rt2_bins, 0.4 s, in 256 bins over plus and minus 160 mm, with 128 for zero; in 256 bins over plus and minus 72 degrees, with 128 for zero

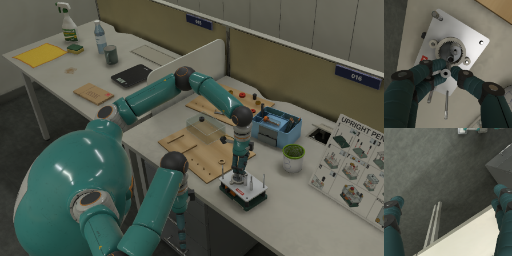R 343 -265 225, 0 0 -100, 0 100 0, 126, tips 0 -75 146, 12 74 147, -12 74 147. L 571 68 119, -1 -2 -100, 53 85 -3, 4, tips 0 11 146, 12 -11 146, -12 -9 146. Base. Camera 389 -1113 1196, 1 81 -59, 100 -6 -7

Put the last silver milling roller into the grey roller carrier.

0 128 128 128 128 128 128 0 128 128 128 128 128 128 128 128 128 128 128 128 128 128 128 235 128 135 130 128 122 129 128 122 130 128 128 128
